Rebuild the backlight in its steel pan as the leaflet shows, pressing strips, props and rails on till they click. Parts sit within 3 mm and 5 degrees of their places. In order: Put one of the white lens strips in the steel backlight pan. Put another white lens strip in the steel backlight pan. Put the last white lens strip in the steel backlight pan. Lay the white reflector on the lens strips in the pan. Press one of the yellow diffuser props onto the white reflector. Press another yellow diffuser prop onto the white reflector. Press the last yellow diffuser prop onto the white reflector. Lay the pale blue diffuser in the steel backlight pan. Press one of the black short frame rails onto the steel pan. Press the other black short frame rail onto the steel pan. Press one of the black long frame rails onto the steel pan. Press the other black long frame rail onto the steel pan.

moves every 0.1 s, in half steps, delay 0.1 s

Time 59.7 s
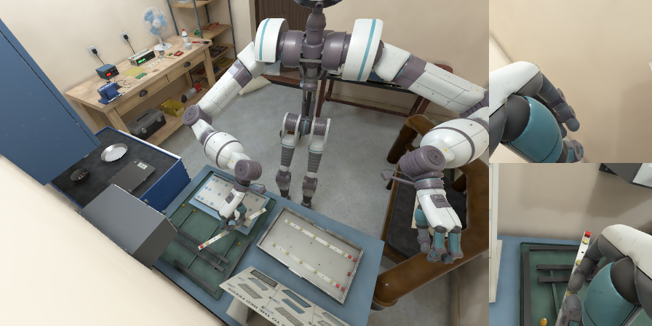C548 R471711356509597476417494445000t524546633i527574636m509555582e422662479 L611663307499584446504554584015t522459653i530425655m506424655e710640421

R563490509503458499500e487486507
R560492506503458499500e491486504
R560496506503458499500e492486503
R558496505502458501500e494486499
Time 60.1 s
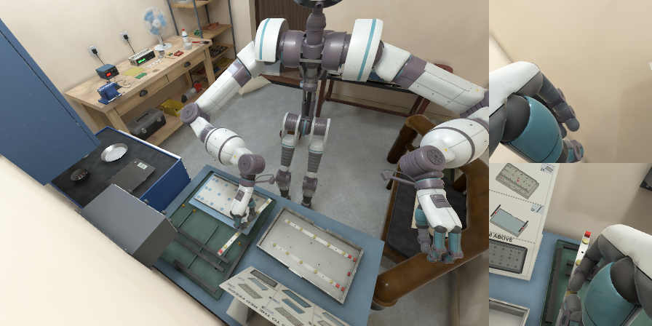C548 R484709358514597481436494424000t524546633i527574636m509555582e420660479 L611663306499584446504554584015t522459653i530425655m506424655e710640421

R559498503502458501500e494488495
R558500500502458501500e495488493
R557504498500458500500e498488490
R556504495500458500500
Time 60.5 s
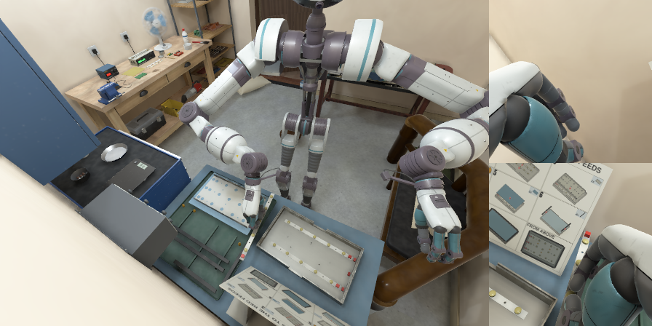C548 R496709358517598487460494408000t524546633i527574636m509555582e420657478 L611663306499584446504554584015t522459653i530425655m506424655e710640421

R555506494501458498500
R555510494503458499500
R554512491502458501500
R554512487500458500500
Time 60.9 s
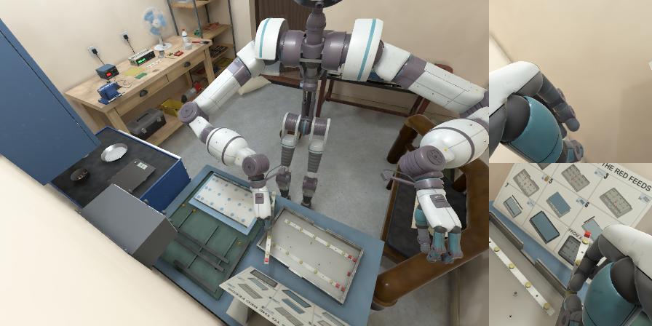C548 R507711358519598493488496401000t524546633i527574636m509555582e421655473 L611663307499584446504554584015t522459653i530425655m506424655e710640421

R553516484500458500500e509482464
R551518483500458500500
R552518482500458500500
R551520479500458500500
